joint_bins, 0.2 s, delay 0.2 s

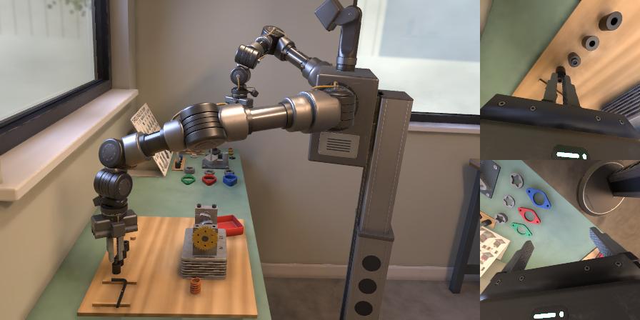R joints 120 32 -113 124 -71 17 -67, 446 -218 1145, 0 0 -100, -92 39 0, 110. L joints 86 38 -122 46 -62 20 -122, 604 520 924, 0 0 -100, -72 -69 -1, 12. Torso joints 850. Base. Camera 88 1431 1533, 19 -93 -30, -97 -22 6

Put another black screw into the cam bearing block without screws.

128 128 128 128 128 128 128 255 143 148 136 170 116 111 142 0 128 128 128 128
